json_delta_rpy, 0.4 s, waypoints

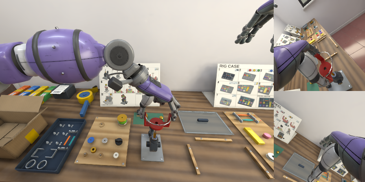R 530 -325 458, 0 0 -100, 100 0 0, 96, tips 15 -12 123, 21 106 124, 4 106 125, -13 107 122. L 424 -50 253, -1 -4 -100, -1 100 -3, 84, tips 15 1 124, 24 -98 125, 6 -98 125, -10 -43 56. Base. Head 3 34. Camera 180 5 517, 82 4 -56, 5 -100 0

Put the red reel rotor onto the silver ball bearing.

{"right": {"position": {"x": 0.2, "y": 0.0, "z": 0.0}}, "left": {"position": {"x": -0.1, "y": -0.1, "z": -42.0}, "grip": 0.72, "thumb": {"thumb_x": 0.2, "thumb_y": -12.3, "thumb_z": 0.5}, "index": {"index_x": -0.2, "index_y": 6.3, "index_z": 1.1}, "middle": {"middle_x": -0.3, "middle_y": 4.7, "middle_z": 0.1}, "ring": {"ring_x": 0.0, "ring_y": -0.1, "ring_z": 0.0}}, "base": {"forward": -0.1, "left": 0.1, "turn_left": 0.0}, "head": {"pan": 0.0, "tilt": 0.1}}
